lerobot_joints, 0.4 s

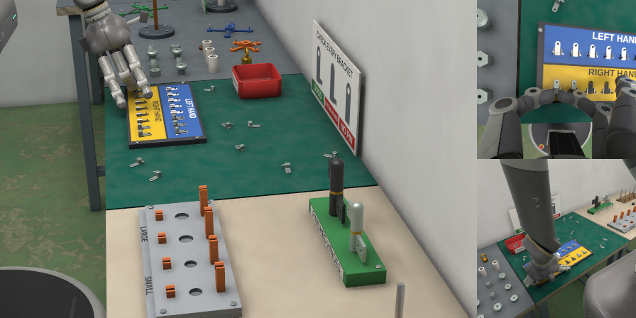R joints -56 34 -19 145 36 -15 98, 400 166 804, 37 -7 -93, 7 -99 10, 3, tips 0 -14 158, 30 112 167, 0 12 160, -30 117 164. Torso joints 758. Camera 521 -1571 1446, 6 90 -43, 100 -8 -2
{"j1.pos": -56.4, "j2.pos": 33.8, "j3.pos": -18.8, "j4.pos": 144.6, "j5.pos": 36.0, "j6.pos": -14.7, "j7.pos": 97.9, "grip.pos": 2, "thumb_x.pos": 0.0, "thumb_y.pos": -14.5, "thumb_z.pos": 157.7, "index_x.pos": 30.3, "index_y.pos": 111.5, "index_z.pos": 167.4, "middle_x.pos": 0.0, "middle_y.pos": 11.6, "middle_z.pos": 160.0, "ring_x.pos": -30.3, "ring_y.pos": 117.0, "ring_z.pos": 163.7, "t1.pos": 758.5}

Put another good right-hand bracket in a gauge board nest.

{"j1.pos": -56.3, "j2.pos": 34.0, "j3.pos": -18.8, "j4.pos": 144.6, "j5.pos": 36.0, "j6.pos": -14.6, "j7.pos": 97.9, "grip.pos": 4, "thumb_x.pos": 0.0, "thumb_y.pos": -17.5, "thumb_z.pos": 157.6, "index_x.pos": 30.3, "index_y.pos": 111.5, "index_z.pos": 167.5, "middle_x.pos": 0.0, "middle_y.pos": 13.7, "middle_z.pos": 160.0, "ring_x.pos": -30.3, "ring_y.pos": 116.8, "ring_z.pos": 164.1, "t1.pos": 758.2}
